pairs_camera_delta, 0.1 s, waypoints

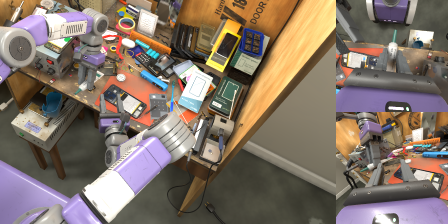R -199 -45 1099, -22 -83 51, 93 -2 37, 46. L -289 -103 1124, -25 81 53, -88 -42 23, 26. Camera 1039, 17 -50 -85

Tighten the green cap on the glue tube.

R: position x=-9 y=-5 z=+7 rotation rx=+3.5 ry=+7.2 rz=-1.6 | L: position x=-12 y=-11 z=+14 rotation rx=+1.7 ry=+8.2 rz=+11.7 grip=-1
